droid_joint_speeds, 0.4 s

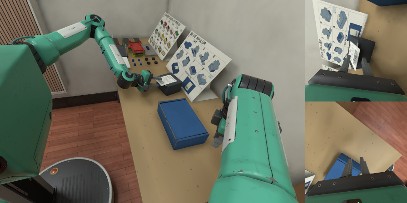R joints 111 30 -108 80 -72 86 -89, 682 -185 164, 1 0 -100, -71 -71 -1, 24. L joints 99 52 -122 125 6 -80 22, 640 280 79, 92 22 -32, -31 -8 -95, 36. Torso joints 527. Base. Camera 365 -372 573, 27 68 -68, 95 -29 8

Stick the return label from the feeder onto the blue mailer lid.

[0.00, 0.00, 0.00, 0.00, 0.00, 0.00, 0.00, 0.78, -0.01, -0.01, 0.00, -0.01, -0.02, -0.01, 0.00, 0.96, 0.000, 0.000, 0.000, 0.000]
